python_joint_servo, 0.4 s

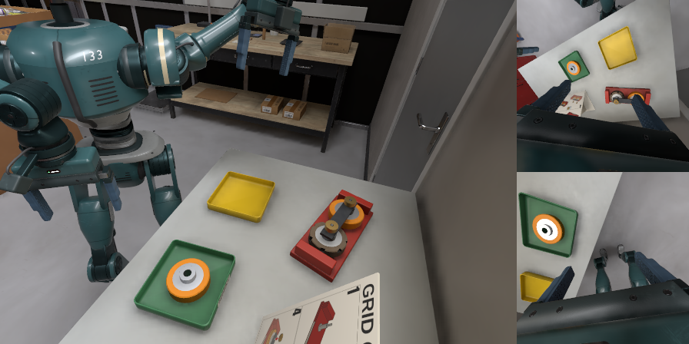R joints 114 6 -108 91 -66 76 -102, 415 42 207, 0 0 -100, 0 -100 0, 110. L joints 41 122 -13 106 -45 101 -149, 265 432 413, 16 -20 -97, -32 92 -24, 110. Torso joints 434. Base. Camera 837 263 583, -76 22 -61, 25 97 4
right.servo_j([1.989, 0.103, -1.879, 1.582, -1.145, 1.324, -1.780])
right.gripper.move(0.110)
left.servo_j([0.723, 2.125, -0.223, 1.856, -0.794, 1.763, -2.604])
left.gripper.move(0.110)
torso.move(0.434)
base.move(0.000, 0.000, 0.000)

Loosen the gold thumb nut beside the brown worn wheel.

left.servo_j([1.002, 1.979, -0.581, 1.790, -0.927, 1.742, -2.561])
